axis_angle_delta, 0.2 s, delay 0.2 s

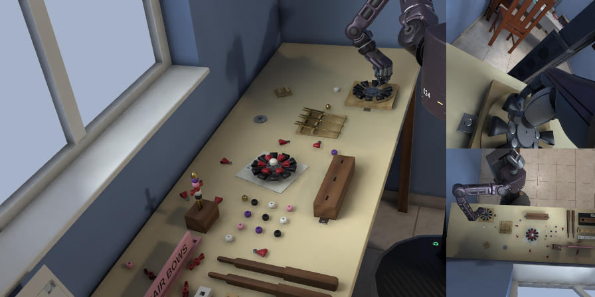R 29 -429 51, -1 2 -100, -53 85 2, 7, tips 13 25 104, 13 52 105, 5 37 60, -8 34 53, -18 33 48. Base. Camera 946 1152 1021, -16 -82 -55, -95 28 -13

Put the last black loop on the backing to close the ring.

position: 0.2 0.2 -0.2; rotation: -0.07 -0.04 -1.00 13.7; gripper: 0.0; thumb: 0.0 0.3 -0.1; index: 0.0 -0.3 -0.1; middle: 0.0 0.0 0.1; ring: 0.0 0.0 0.0; little: 0.0 0.0 0.0
base: 0.0 0.0 0.0
